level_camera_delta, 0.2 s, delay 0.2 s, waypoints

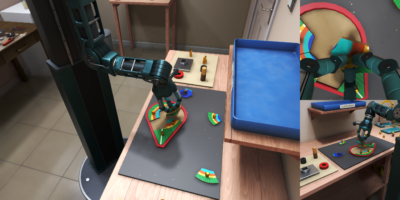R 54 629 669, 28 96 1, 32 -8 -94, 9, tips 0 -13 152, 10 6 152, -12 7 152. Base. Camera 723, -4 66 75, 100 6 0

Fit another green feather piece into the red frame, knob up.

R457509478526571539491t500511494i485492491m515491491 B500500500
